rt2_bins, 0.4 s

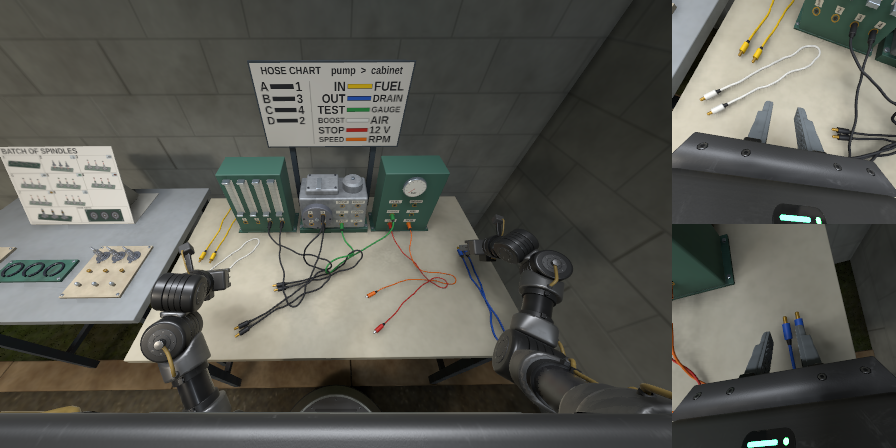R 603 -474 64, 57 2 -82, 3 -100 0, 32. L 452 342 140, 62 18 -77, 18 -98 -8, 31. Base. Head 0 48. Camera 129 -1 718, 67 0 -74, 0 -100 0

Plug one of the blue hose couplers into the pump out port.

0 129 127 126 128 128 128 180 128 128 128 128 128 128 182 128 128 128 128 128
